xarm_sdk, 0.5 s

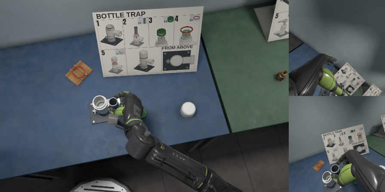R 473 -141 248, 26 68 -68, 93 -36 0, 15, tips 15 26 124, 15 67 126, 6 45 65, -10 41 58, -21 41 53. L 416 172 424, 53 -83 -18, -79 -56 24, 96, tips 15 12 123, 21 -106 124, 4 -106 125, -13 -107 122, -28 -104 102. Base. Camera 206 -273 1096, 33 4 -94, 8 -100 -1
right.set_servo_cartesian([473.4, -140.8, 247.9, -179.9, -46.9, 68.8])
right.set_gripper_position(135)
right.move_thumb(15.0, 25.8, 124.1)
right.move_index(14.7, 67.5, 125.6)
right.move_middle(6.4, 44.6, 65.0)
right.move_ring(-10.3, 41.5, 58.3)
right.move_little(-21.5, 40.9, 53.1)
left.set_servo_cartesian([416.2, 172.3, 423.7, 127.6, -72.5, -3.5])
left.set_gripper_position(850)
left.move_thumb(15.1, 12.0, 123.1)
left.move_index(21.1, -105.6, 124.2)
left.move_middle(4.0, -106.2, 125.3)
left.move_ring(-12.6, -106.9, 121.5)
left.move_little(-28.1, -104.4, 102.2)
base.move(0.0, 0.0, 0.0)

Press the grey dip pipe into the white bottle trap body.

right.set_servo_cartesian([487.8, -111.2, 246.4, -180.9, -47.0, 69.9])
right.set_gripper_position(0)
right.move_thumb(15.1, 32.5, 122.5)
right.move_index(15.4, 60.8, 123.7)
right.move_middle(6.3, 44.7, 65.1)
right.move_ring(-10.6, 41.8, 58.0)
right.move_little(-21.0, 40.0, 53.7)
left.set_servo_cartesian([415.9, 171.9, 423.8, 127.7, -72.5, -3.5])
